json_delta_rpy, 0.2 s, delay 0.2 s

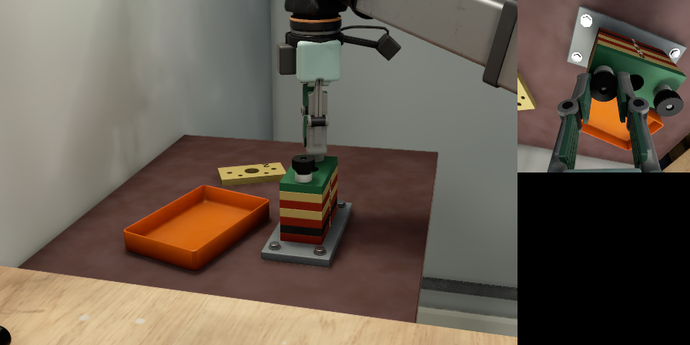R 677 -441 120, 1 0 -100, -38 92 0, 24. Base. Camera 490 371 399, 29 -89 -36, -95 -30 -3

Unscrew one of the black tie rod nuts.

{"arm": {"position": {"x": -1.0, "y": -0.1, "z": -0.9}, "rotation": {"roll": 0.0, "pitch": 0.2, "yaw": 23.5}, "grip": 0.20}}
